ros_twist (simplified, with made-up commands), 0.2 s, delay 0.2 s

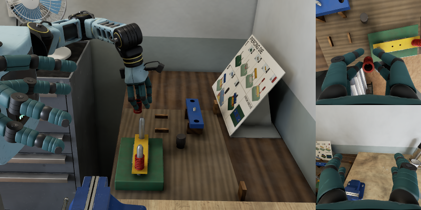R 305 -345 500, 94 16 -29, 16 -99 -4, 112, tips 19 -66 131, 19 66 131, -19 66 131, -19 -66 131. L 391 246 179, 21 -4 -98, -19 -98 -1, 17, tips 19 17 131, 19 -17 131, -19 -20 132, -19 20 132. Base. Camera 418 -717 704, 2 87 -48, 100 0 3

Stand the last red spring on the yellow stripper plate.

right_twist: {linear: {x: 0.001, y: -0.002, z: -0.001}, angular: {x: 0.00, y: 0.00, z: 0.00}}
right_gripper: {position: 0.112}
right_thumb: {thumb_x: 0.000, thumb_y: 0.000, thumb_z: 0.000}
right_index: {index_x: 0.000, index_y: 0.000, index_z: 0.000}
right_middle: {middle_x: 0.000, middle_y: 0.000, middle_z: 0.000}
right_ring: {ring_x: 0.000, ring_y: 0.000, ring_z: 0.000}
left_twist: {linear: {x: 0.014, y: -0.032, z: -0.030}, angular: {x: 0.00, y: 0.00, z: 0.00}}
left_gripper: {position: 0.018}
left_thumb: {thumb_x: 0.000, thumb_y: 0.000, thumb_z: 0.000}
left_index: {index_x: 0.000, index_y: 0.000, index_z: 0.000}
left_middle: {middle_x: 0.000, middle_y: 0.005, middle_z: -0.001}
left_ring: {ring_x: 0.000, ring_y: -0.005, ring_z: -0.002}
cmd_vel: {linear: {x: 0.000, y: 0.000}, angular: {z: 0.00}}
